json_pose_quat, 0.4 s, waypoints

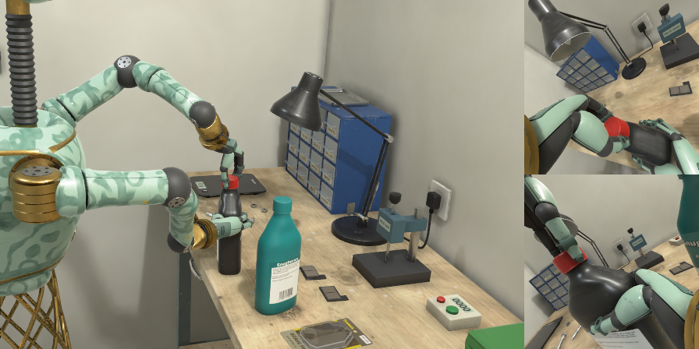R 489 125 129, 30 94 -18, 95 -30 0, 53, tips 12 6 106, 18 71 107, 4 70 106. L 487 125 218, 0 0 -100, -76 -65 0, 30, tips 17 -19 104, 14 -62 105, 3 -61 105. Camera 107 -1180 726, 31 89 -34, 95 -31 6
{"right": {"position": [0.489, 0.125, 0.129], "rotation": [0.379, -0.619, -0.452, -0.518], "gripper": 0.053, "thumb": [0.012, 0.006, 0.106], "index": [0.018, 0.071, 0.107], "middle": [0.004, 0.070, 0.106]}, "left": {"position": [0.487, 0.125, 0.218], "rotation": [0.000, 0.907, -0.420, 0.002], "gripper": 0.030, "thumb": [0.017, -0.019, 0.104], "index": [0.014, -0.062, 0.105], "middle": [0.003, -0.061, 0.105]}}

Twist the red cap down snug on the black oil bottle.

{"right": {"position": [0.489, 0.125, 0.128], "rotation": [0.381, -0.619, -0.453, -0.516], "gripper": 0.038, "thumb": [0.012, 0.022, 0.106], "index": [0.018, 0.066, 0.107], "middle": [0.004, 0.061, 0.104]}, "left": {"rotation": [0.000, 0.892, -0.453, 0.001], "gripper": 0.015, "thumb": [0.014, -0.057, 0.086], "index": [0.017, -0.033, 0.094], "middle": [0.004, -0.049, 0.101]}}
